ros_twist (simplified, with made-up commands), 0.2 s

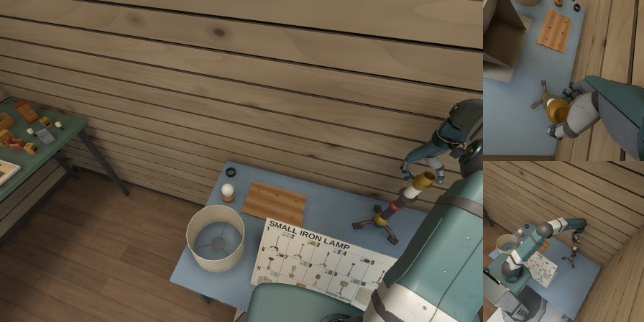R 592 -226 1092, -28 -53 -80, 37 71 -60, 58, tips 15 10 124, 24 83 125, 6 83 125. Base. Camera 12 197 1692, 60 20 -78, 32 -95 0

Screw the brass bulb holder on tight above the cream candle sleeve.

twist: {linear: {x: -0.006, y: 0.003, z: -0.001}, angular: {x: 0.00, y: -0.01, z: 2.10}}
gripper: {position: 0.058}
thumb: {thumb_x: 0.000, thumb_y: 0.000, thumb_z: 0.000}
index: {index_x: 0.000, index_y: 0.000, index_z: 0.000}
middle: {middle_x: 0.000, middle_y: 0.000, middle_z: 0.000}
cmd_vel: {linear: {x: 0.000, y: 0.000}, angular: {z: 0.00}}
